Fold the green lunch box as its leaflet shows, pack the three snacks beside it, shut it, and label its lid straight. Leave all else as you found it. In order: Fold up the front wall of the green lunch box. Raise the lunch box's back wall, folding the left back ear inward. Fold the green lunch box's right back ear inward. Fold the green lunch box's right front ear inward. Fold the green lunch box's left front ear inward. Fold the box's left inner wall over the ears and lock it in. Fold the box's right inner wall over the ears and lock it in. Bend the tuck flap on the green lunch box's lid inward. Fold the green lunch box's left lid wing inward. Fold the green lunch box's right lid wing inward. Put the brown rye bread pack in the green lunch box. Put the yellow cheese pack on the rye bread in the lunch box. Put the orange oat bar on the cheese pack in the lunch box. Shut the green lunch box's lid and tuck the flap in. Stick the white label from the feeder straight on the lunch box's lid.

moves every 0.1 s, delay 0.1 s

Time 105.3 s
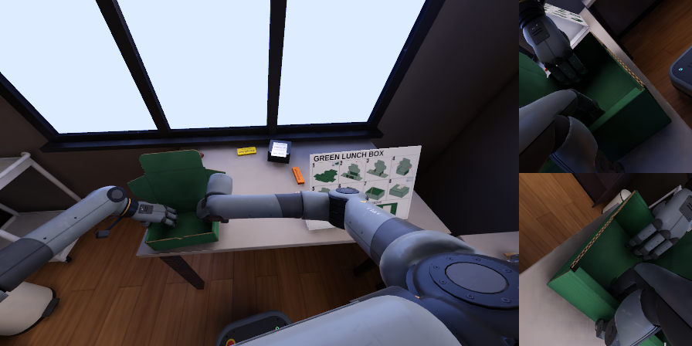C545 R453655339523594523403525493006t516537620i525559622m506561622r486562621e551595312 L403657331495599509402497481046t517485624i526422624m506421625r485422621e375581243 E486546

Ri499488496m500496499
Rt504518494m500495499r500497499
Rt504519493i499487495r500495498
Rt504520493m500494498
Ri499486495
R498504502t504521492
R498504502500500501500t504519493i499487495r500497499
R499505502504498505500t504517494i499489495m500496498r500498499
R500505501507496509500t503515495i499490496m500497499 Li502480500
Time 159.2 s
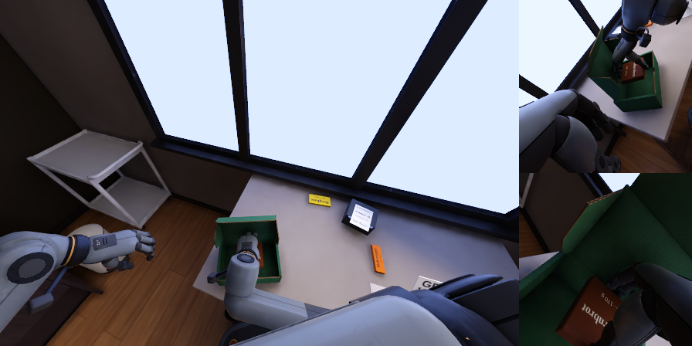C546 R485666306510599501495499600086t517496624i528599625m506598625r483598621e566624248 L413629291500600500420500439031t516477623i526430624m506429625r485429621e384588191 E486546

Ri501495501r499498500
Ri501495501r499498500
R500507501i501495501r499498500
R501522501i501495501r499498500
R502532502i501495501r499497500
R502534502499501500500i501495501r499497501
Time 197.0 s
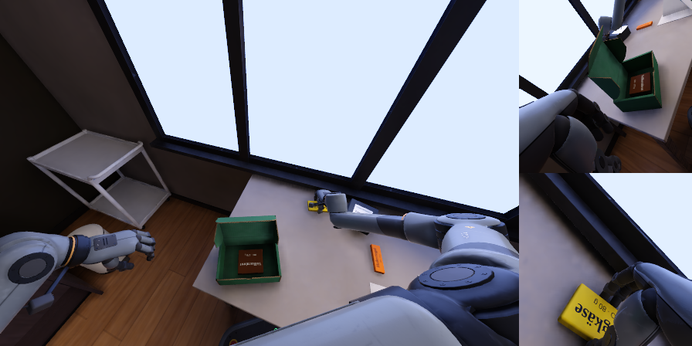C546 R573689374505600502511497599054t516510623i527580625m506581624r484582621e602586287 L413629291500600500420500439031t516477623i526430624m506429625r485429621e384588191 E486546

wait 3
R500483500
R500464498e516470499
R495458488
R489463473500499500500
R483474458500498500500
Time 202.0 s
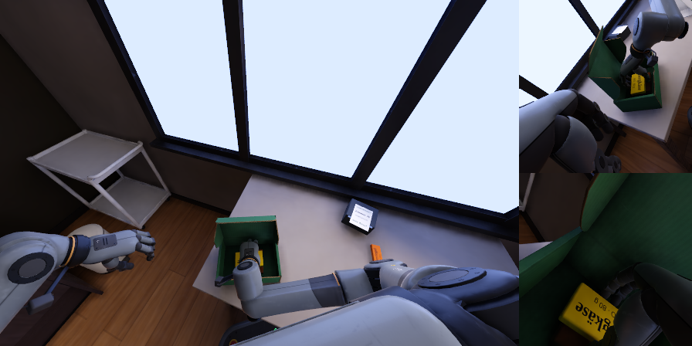C546 R485683308505600503495497600062t516507623i527585625m506586624r484586621e572618275 L412629291500600500420500439031t516477623i526430624m506429625r485429621e384588191 E486546

Rt500497500
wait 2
R500495500
R500484501500501500500t500501500
R500472500t500503500i500501500
R500463498e504497504
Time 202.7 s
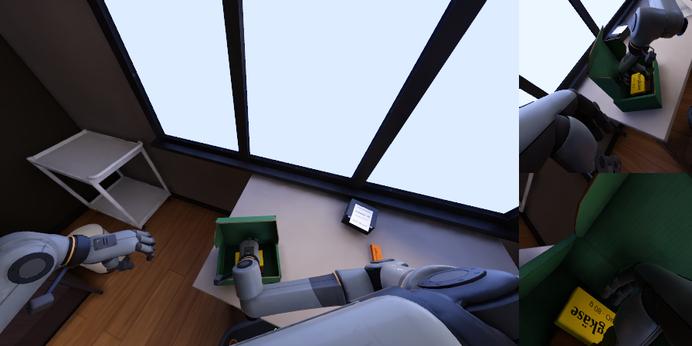C546 R485678308505600503496497600066t516504623i527585625m506586624r484586621e573617275 L412629291500600500420500439031t516477623i526430624m506429625r485429621e384588191 E486546

R503461493e506496503
R511469481e512497495
R519479471t500502500e519496487
R528489466500501500500e526493483
R537495470499502500500i500499500r500497500e534487482
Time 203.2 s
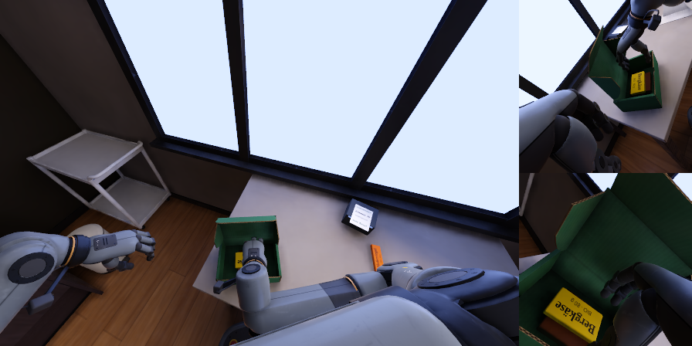C546 R491662298505600503496497600063t516507623i527586625m506586624r484586621e579616273 L413629291500600500420500439031t516477623i526430624m506429625r485429621e384588191 E486546

R548498483499504500500t501507500i500495500m500498500e542477484
R555499495498507500500t500502500i500499500m500499500r500499500e547468486
R557500502498510500500t500503500i500498500r500498500e544462488
R557500506498513499500t500511500i500494500m500496500r500497500e538460489
R556500510499518499500t500502500i500497500e531463489
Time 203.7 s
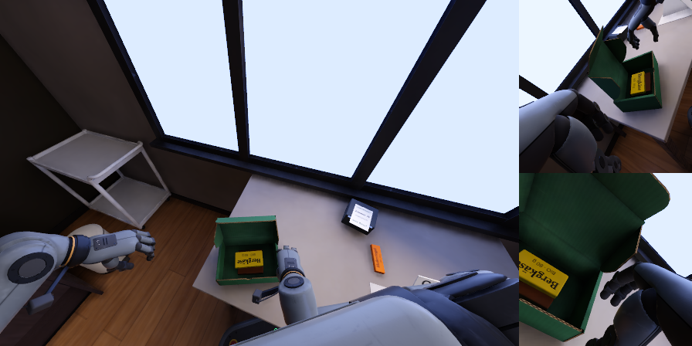C546 R519661292504600500509500600057t517511623i527583625m506585624r484584621e601601264 L412629291500600500420500439031t516477623i526430624m506429625r485429621e384588191 E486546

R555500512500522500500t501508500i500495500m500497500e525465490
R552500513500525500500t500496500i500501500e519470492
R549501514500526499500e514475495
R548501514500526499500e511476497
R541501512500522499500
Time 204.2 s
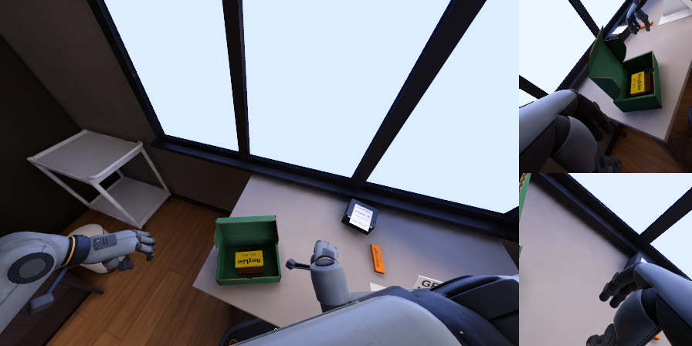C546 R548661299504600497551501586051t517514624i527580625m506582624r484581621e615582260 L412629291500600500420500439031t516477623i526430624m506429625r485429621e384588191 E486546

R522501506500512499500
hold
hold
hold
hold
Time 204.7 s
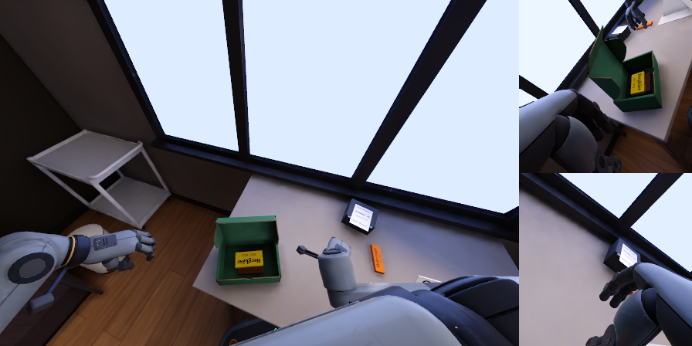C546 R557661301504600496564500577052t517513623i527581625m506582624r484581621e617577259 L412629291500600500420500439031t516477623i526430624m506429625r485429621e384588191 E486546

R500500501
R499499505501500501500
R496498513503501501500e498508498
R494496522506502502500e494516494
R493494532508504502500e493521494
R495491540510506503500e489525494
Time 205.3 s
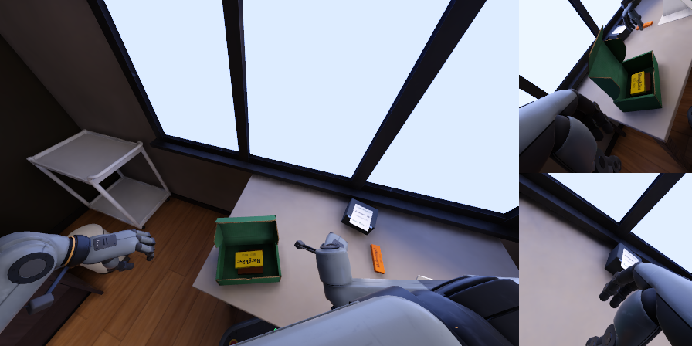C546 R555660307502600501565498576052t517513623i527581625m506582624r484581621e616580258 L412629291500600500420500439031t516477623i526430624m506429625r485429621e384588191 E486546

R499487546511508503500e486529491
R507485550512511502500e482533488
R517483550512514502500e478535486
R529484545510518502500e474536484
R541487538508521501500e470535483
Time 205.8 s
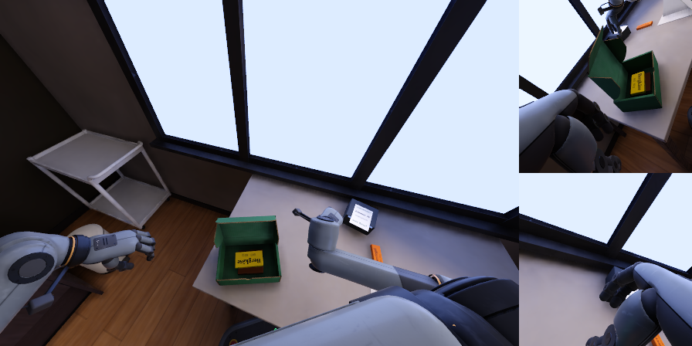C546 R557653333500598521578487561052t517513623i527581625m506582624r484581621e607597253 L412629291500600500420500439031t516477623i526430624m506429625r485429621e384588191 E486546

R553493527505523501500e467533482
R562502513502525502500e465530481
R567511497499526502500e463527481
R566518481495526502500e463522482
R561526468493525503500e464518483
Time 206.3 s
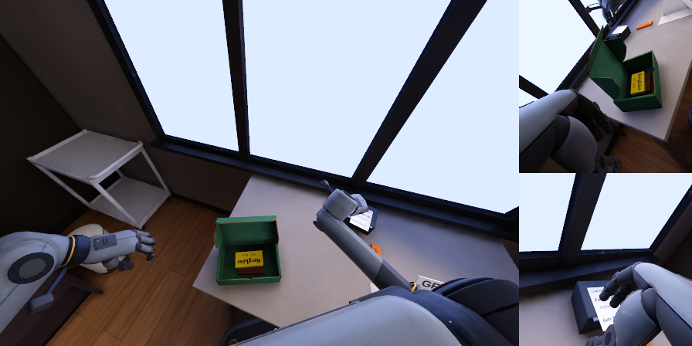C546 R587652345507597525597487521052t517513623i527581625m506582624r484581621e589614243 L412629291500600500420500439031t516477623i526430624m506429625r485429621e384588191 E486546

R553531459491523503500e466515484
R543532454490520503500e469512487
R532530454491517504500e473508489
R523526458492514503500e478506491
R515520466493510502500e484504494
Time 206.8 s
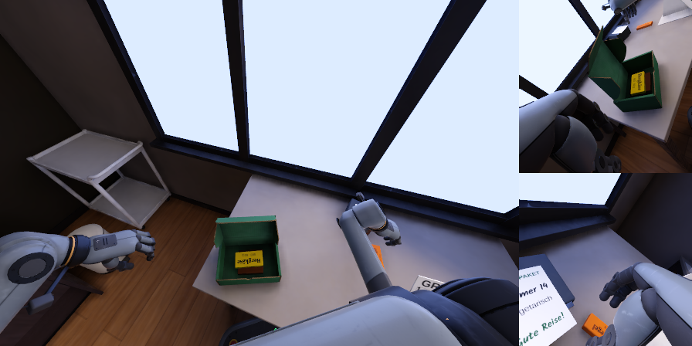C546 R613667323506600506598495483052t517513623i527581625m506582624r484581621e571621235 L412629291500600500420500439031t516477623i526430624m506429625r485429621e384588191 E486546

R508512479496506502500e490502497
R503505491498503501500
hold
hold
R504516500500499499500e511496498
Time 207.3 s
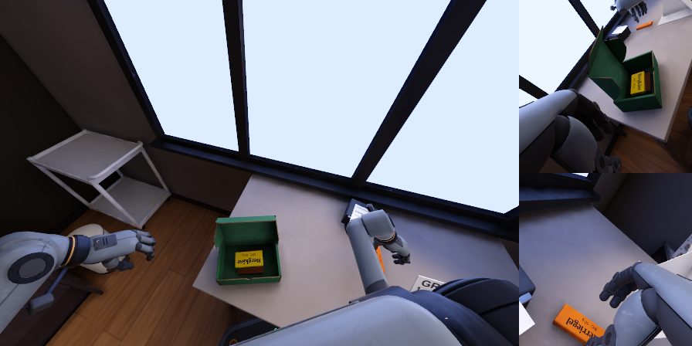C546 R617673312503600499596496472052t517513623i527581625m506582624r484581621e566622233 L412629291500600500420500439031t516477623i526430624m506429625r485429621e384588191 E486546

R508532498m500499500e515495497
R507532498500499500500
R503524499
R500520500
R499517500
